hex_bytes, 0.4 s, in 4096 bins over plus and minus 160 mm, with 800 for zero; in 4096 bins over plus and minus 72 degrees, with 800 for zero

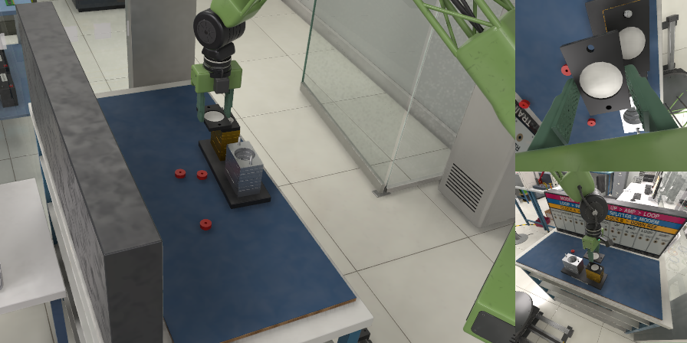R -32 813 1245, 0 100 1, 92 0 38, 57. Base. Camera 973, 6 62 79, 100 -9 0

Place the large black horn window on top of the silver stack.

39D98B77E8037FC8168BF800800800
